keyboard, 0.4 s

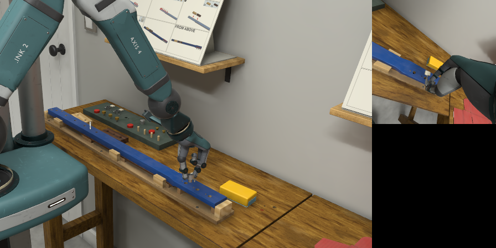R 42 568 1002, -7 100 -6, 84 9 53, 5, tips 15 32 124, 16 59 125, 6 44 63. Base. Camera 1547, 2 39 92, 100 -5 0

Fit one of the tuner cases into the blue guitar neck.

> d1 f4 w7 k17 q31 j4 x5
